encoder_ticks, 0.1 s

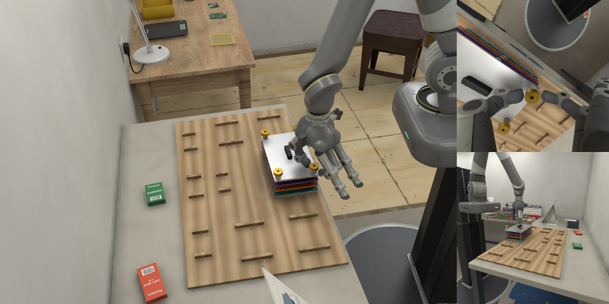R joints 16 19 33 138 -30 33 -106, 399 94 98, 0 0 -100, -68 73 0, 31, tips 0 -28 157, 30 122 160, 0 26 160, -30 124 158. Torso joints 813. Base. Camera 560 1025 966, 6 -76 -65, -100 -2 -7
2229,2259,2429,3619,1708,2418,847,31,0,-28,157,30,122,160,0,26,160,-30,124,158,813,0,0,2048

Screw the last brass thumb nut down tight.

2286,2273,2490,3619,1656,2429,614,31,0,-28,157,30,126,156,0,26,160,-30,125,156,813,0,0,2048
